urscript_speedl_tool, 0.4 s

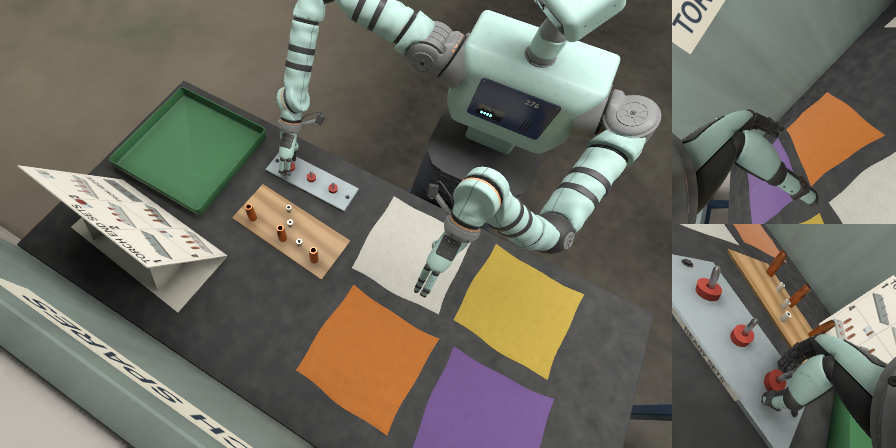R -118 997 664, 0 100 0, -32 0 -95, 39, tips 12 13 105, 18 65 106, 3 65 105. L 205 761 256, 0 100 0, 47 0 88, 81, tips 13 10 103, 18 -89 104, 3 -89 105. Base. Camera 1028, 2 91 42, 100 -2 0

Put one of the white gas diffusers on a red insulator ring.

speedl(in_tool([-0.001, 0.001, -0.020, 0.00, 0.00, 0.00]), a=5) # right
rq_move(142) # right
set_thumb([0.000, 0.006, 0.000]) # right
set_index([0.000, -0.005, 0.000]) # right
set_middle([0.000, -0.005, 0.000]) # right
speedl(in_tool([0.000, 0.000, 0.000, 0.00, 0.00, 0.00]), a=5) # left
rq_move(0) # left
set_thumb([0.000, 0.000, 0.000]) # left
set_index([0.000, 0.000, 0.000]) # left
set_middle([0.000, 0.000, 0.000]) # left
set_base([0.000, 0.000, 0.000])
